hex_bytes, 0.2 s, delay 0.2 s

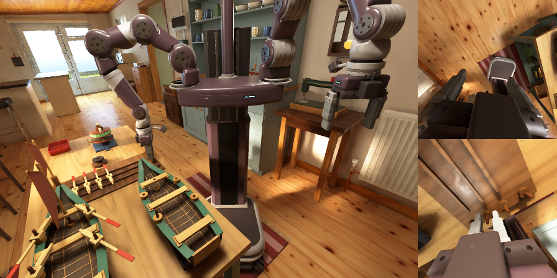R -310 469 774, 1 100 0, -21 0 98, 25. L 349 209 453, 0 100 0, -100 0 4, 94. Base. Camera 519, -3 46 89, 100 6 0

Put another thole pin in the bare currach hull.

8038037FC800800800BBF800800800800800800000800800800
